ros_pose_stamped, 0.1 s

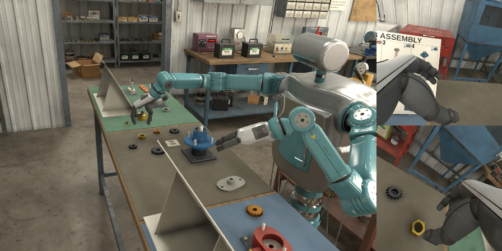R 715 -374 84, 0 0 -100, 96 -27 0, 30, tips 15 16 124, 15 78 126, 7 43 74. L 563 177 234, 23 -73 -64, -96 -29 0, 70, tips 15 -4 125, 21 -90 126, 4 -90 125. Base. Camera 1005 925 657, -34 -85 -40, -94 35 6
right_pose: {position: {x: 0.7150, y: -0.3745, z: 0.0839}, orientation: {x: 0.798, y: 0.602, z: -0.001, w: 0.000}}
right_gripper: {position: 0.0298}
right_thumb: {thumb_x: 0.0150, thumb_y: 0.0160, thumb_z: 0.1245}
right_index: {index_x: 0.0151, index_y: 0.0780, index_z: 0.1255}
right_middle: {middle_x: 0.0066, middle_y: 0.0435, middle_z: 0.0740}
left_pose: {position: {x: 0.5626, y: 0.1765, z: 0.2338}, orientation: {x: 0.728, y: -0.539, z: 0.342, w: 0.251}}
left_gripper: {position: 0.0704}
left_thumb: {thumb_x: 0.0150, thumb_y: -0.0045, thumb_z: 0.1247}
left_index: {index_x: 0.0212, index_y: -0.0898, index_z: 0.1258}
left_middle: {middle_x: 0.0042, middle_y: -0.0899, middle_z: 0.1254}
base: {forward: 0.0000, left: 0.0000, turn_left: 0.000}

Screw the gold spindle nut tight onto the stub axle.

right_pose: {position: {x: 0.7156, y: -0.3737, z: 0.0509}, orientation: {x: 0.777, y: 0.630, z: -0.001, w: 0.000}}
right_gripper: {position: 0.0301}
right_thumb: {thumb_x: 0.0151, thumb_y: 0.0157, thumb_z: 0.1245}
right_index: {index_x: 0.0152, index_y: 0.0781, index_z: 0.1255}
right_middle: {middle_x: 0.0065, middle_y: 0.0435, middle_z: 0.0741}
left_pose: {position: {x: 0.5628, y: 0.1765, z: 0.2339}, orientation: {x: 0.728, y: -0.539, z: 0.342, w: 0.251}}
left_gripper: {position: 0.0706}
left_thumb: {thumb_x: 0.0151, thumb_y: -0.0041, thumb_z: 0.1247}
left_index: {index_x: 0.0211, index_y: -0.0900, index_z: 0.1258}
left_middle: {middle_x: 0.0042, middle_y: -0.0900, middle_z: 0.1253}
base: {forward: -0.0002, left: -0.0001, turn_left: 0.000}
